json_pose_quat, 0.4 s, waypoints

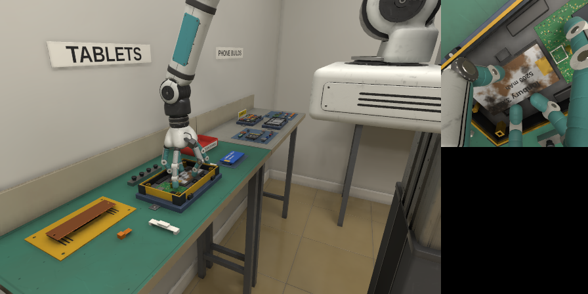R 544 28 41, -8 0 -100, 100 0 -8, 46, tips 0 -33 146, 89 -29 145, 17 26 145, -16 25 145, -91 -29 145. Base. Camera 105 640 401, 43 -83 -35, -89 -46 1
{"arm": {"position": [0.544, 0.028, 0.041], "rotation": [0.029, -0.708, -0.705, 0.029], "gripper": 0.046, "thumb": [0.000, -0.033, 0.146], "index": [0.089, -0.029, 0.145], "middle": [0.017, 0.026, 0.145], "ring": [-0.016, 0.025, 0.145], "little": [-0.091, -0.029, 0.145]}, "base": [0.000, 0.000, 0.000]}

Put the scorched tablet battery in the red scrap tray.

{"arm": {"position": [0.543, 0.027, 0.045], "rotation": [0.046, -0.707, -0.704, 0.046], "gripper": 0.032, "thumb": [0.000, -0.019, 0.140], "middle": [0.012, 0.017, 0.142], "ring": [-0.012, 0.016, 0.141]}}
